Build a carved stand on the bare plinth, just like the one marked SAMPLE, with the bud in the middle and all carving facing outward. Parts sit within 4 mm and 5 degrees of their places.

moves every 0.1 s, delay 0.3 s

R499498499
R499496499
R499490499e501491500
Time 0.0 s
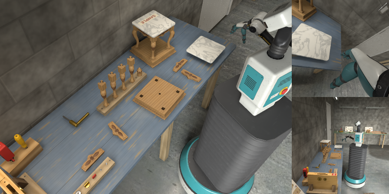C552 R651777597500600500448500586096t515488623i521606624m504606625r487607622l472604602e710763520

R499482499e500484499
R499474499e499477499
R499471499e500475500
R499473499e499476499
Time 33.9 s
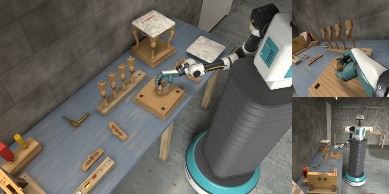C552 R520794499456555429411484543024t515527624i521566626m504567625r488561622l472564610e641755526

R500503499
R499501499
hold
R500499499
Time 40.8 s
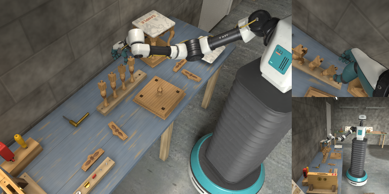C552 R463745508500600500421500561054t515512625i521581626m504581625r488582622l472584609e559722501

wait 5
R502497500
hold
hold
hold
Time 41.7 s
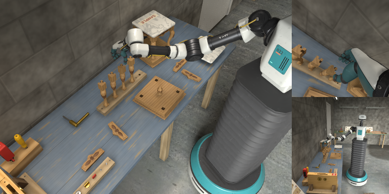C552 R463745508500600500421500561054t515512625i521581626m504581625r488582622l472584609e559722501

R502510500
R502523501t500502500i500499500r500499500l500499500
R502531501501499500500t500501500m500499500
R502529501m501500500r500498500l500498500
R502527500t500505500i500497500m500498500
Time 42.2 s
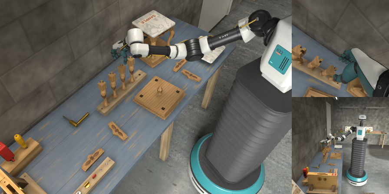C552 R463750508500600500421500561054t515512625i521581626m504581625r488582622l472584610e560724501

R502522500t500500499i500499500m501500500
R502512499t500505500i500497500m500498500
R502503499t500499500i500501500m500499500
hold
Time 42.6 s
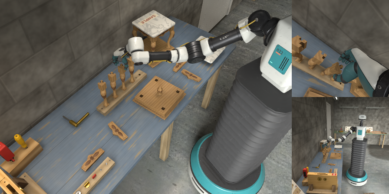C552 R463761508500600501420500560050t515515625i521579626m504580625r488580622l472582610e563727501

Rt500504500i500495500m500495500r500495500l500496500
Ri500495500
Ri500495500m500495500r500495500l500496500
Rt500504500i500494500m500495500r500495500l500496500
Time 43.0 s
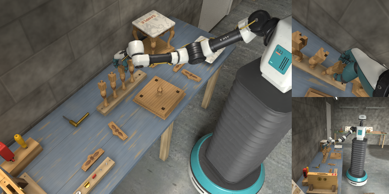C552 R463763508500600501420499560047t515516624i521578626m504578625r488579622l472581610e563727500

Rt500504500i500494500m500495500r500495500l500496500
Rt500504500i500494500m500495500r500495500l500496500
Rt500504500i500494500m500495500r500495500l501496500
Rt499504500i500497500m500495500r500495500l501495500
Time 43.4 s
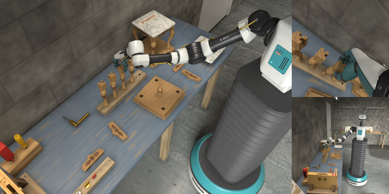C552 R463763508500600501420499560034t515522624i521570626m504571625r488572622l472575610e563727500

Rt499500500i500499500m500495500r500494500l500495500
Rt500507499i499495499m500499500r500494500l500492500
Rt502520495i499489497m500497498
Rt503532489i499483494m500494497
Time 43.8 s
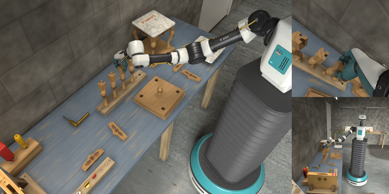C552 R463763508500600501420499560029t515523625i521567626m504567626r488565622l473569610e563727500

Rt503533487i499481493m500491496
Rt503532488i499479493m500490496r500498500l500498500
Rm500489496
hold
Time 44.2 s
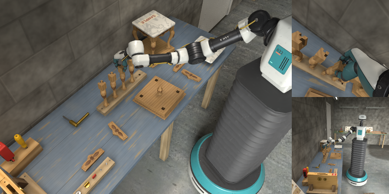C552 R463763508500600501420499560026t515526624i521567626m504568625r488561622l473563610e563727500

hold
R502484500
R503471498
R512468487502500500500
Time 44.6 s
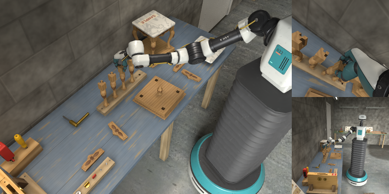C552 R463763508500600501420499560026t515527624i520567626m503568625r488560622l472561610e563727500

R524476475504501499500
R534485463506501499500
R538492459507500500500
R542499457505499500500
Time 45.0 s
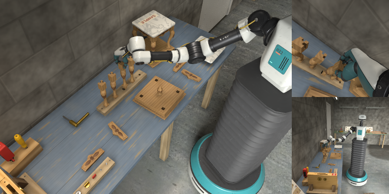C552 R467753504500600503421498561026t515527624i520567626m503568625r488559622l472561610e564728500

R543501459502498500500
R545502463500497500500
R549502466499496500500
R551501472498497499500
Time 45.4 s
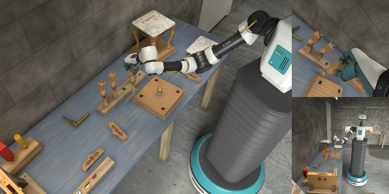C552 R483752487499599510420493560026t515527624i520567626m503568625r488559622l472561610e573738491

R553500475496499499500
R553499481495500499500t502530488m501489496
R552498485495501499500
R545498490496501499500
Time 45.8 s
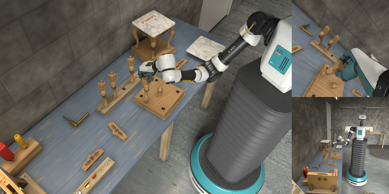C552 R503753476498600507418495557026t515527624i520567626m503568625r488559622l472561610e587748485

R535498493497501499500
R520498496498501499500
hold
hold
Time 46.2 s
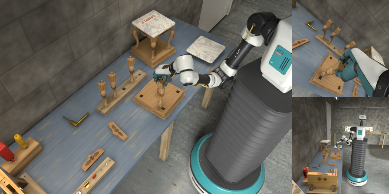C552 R521753471499600501419498558026t515527624i520567626m504568625r488559622l472561610e601753480

hold
hold
hold
hold
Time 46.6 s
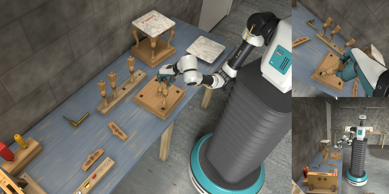C552 R523753471500600500419500559026t515527624i520567626m504568625r488559622l472561610e602753479

R502498498
hold
hold
hold
hold
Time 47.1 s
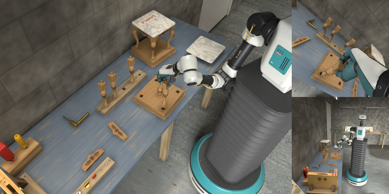C552 R523753471500600500419500558026t515527624i520567626m504568625r488559622l472561610e602753479

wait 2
R501499498
R501499496501500501500t502530489
R501498494501499501500
R501499494501499501500
R500502496
R501504499
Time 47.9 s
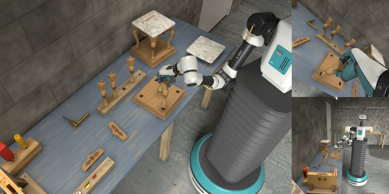C552 R523753469499600501419499558026t514526624i520567626m504568625r488559622l472561610e603753477

R501505500
R501504500
R501504499
R501504499
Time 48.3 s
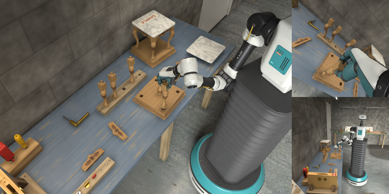C552 R523755469499600501418498558026t514526624i520567626m504568625r488559622l472561610e604754477

R501505499
R501504499
R502504500
R502504500
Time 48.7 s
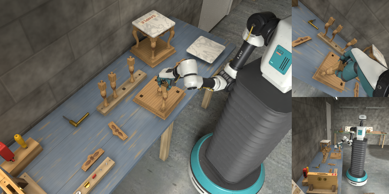C552 R523757469499600501418498558026t514526624i520567626m504568625r488559622l472561610e605754478

R501505499
R501504499
R501504499
R501503499
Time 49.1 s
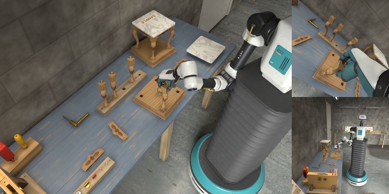C552 R523760469498600501418498558026t514526624i520567626m504568625r488559622l472561610e607755478

hold
R501500500
R501500500
hold
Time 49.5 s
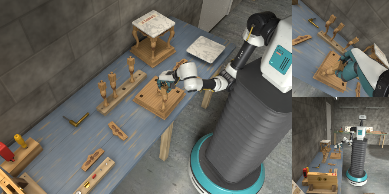C552 R523761469498600501418498558026t514526624i520567626m504568625r488559622l472561610e607755479

Rt502524493i500482495m501491497
Rt501509498i500493498m500496499
Rt500499500i500501500m500501500r500501500l500501500
Rt500498500i500503500m500503500r500503500l500503500
Rt500496500i500505500m500505500r500506500l500506500
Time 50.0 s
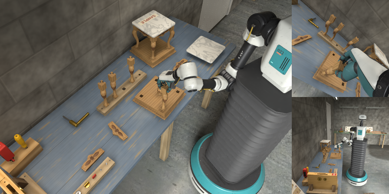C552 R523761469498600501418498558026t514526624i520567626m504568625r488559622l472561610e607755479

Rt501488500i500513500m500513500r500517500l500514501
Rt501490500i500510499m500509500l500513500
Rt501494500i500506499m500505500r500512500l501512499
Rt500499500i501500500l500507499
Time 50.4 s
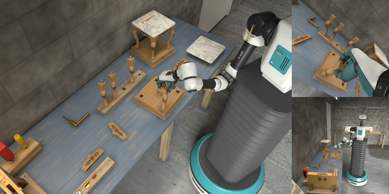C552 R523762469499600501418498558034t514522624i520571626m504572625r488564622l472566610e608755479

hold
R501497499t500501500
R501485499
R499471500r500501500l500501500
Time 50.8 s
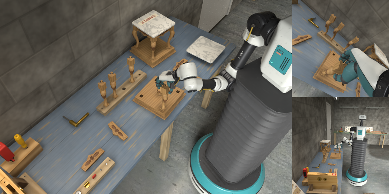C552 R523762469499600501418498558050t515514624i521579626m504579625r488579622l473581609e608755479

R488465508
R474469518501500499500t500499500i500501500m500501500r500501500l500501500
R462478527503500498500
R456487531505499498500t500498500r500501500l500501500
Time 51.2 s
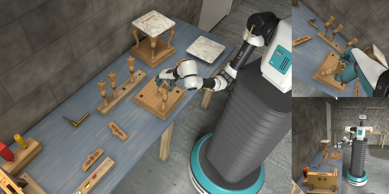C552 R522755469498600501418498558049t515515624i521579626m504579625r488579622l472582609e601753478

R454495533506498498500t500499500
R456499534506498498500t500499500i500501500m500501500r500502500l500501500
R458500538505499497500t500499500
R462499541504500497500
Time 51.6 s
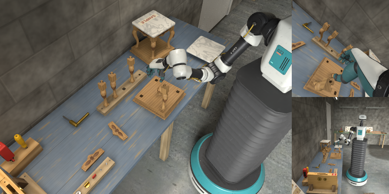C552 R506747480501600506418498557051t515514624i521580626m504580625r488580622l472583609e583746491

R466498544504501498500
R469497547503502498500
R473495549501503499500
R477494548501503499500
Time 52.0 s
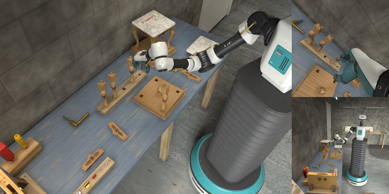C552 R489748497506599513417498556053t515513624i521580626m504581625r487582622l472583609e572737502

R483494541501503499500
R488495533500503499500
R493496519
hold
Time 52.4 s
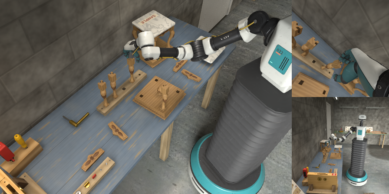C552 R477747516510598514419500559053t515513624i521581626m504581625r487582622l472583609e566727511

hold
hold
hold
hold
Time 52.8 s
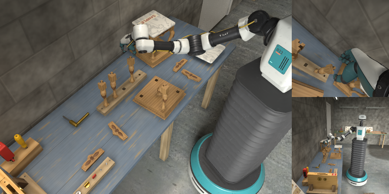C552 R474746523511598514421500561053t515513624i521581626m504581625r487582622l472583609e564725513

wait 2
R502510500
R503522501500499500500r500499500
R503530501
R502528501500499501500t500501500r500498500l500498500
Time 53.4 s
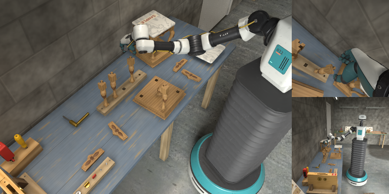C552 R474746523511598514421500561053t515513624i521581626m504581625r487582622l472583609e565726513

R502526500t500506500i500497500m500498500
R502522499t500501500i500500499m501500500
R502513499t500505500i500497500m500498500
Rt500498500i500501500m500499500
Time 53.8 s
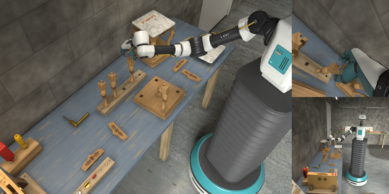C552 R475758524510598514420500560053t515513624i521580626m504581625r488580622l472582609e568729513

hold
Rt500504500i500494500m500495500r500495500l500496500
Rt500505500i500495500m500495500
Ri500494500m500495500r500495500l500496500
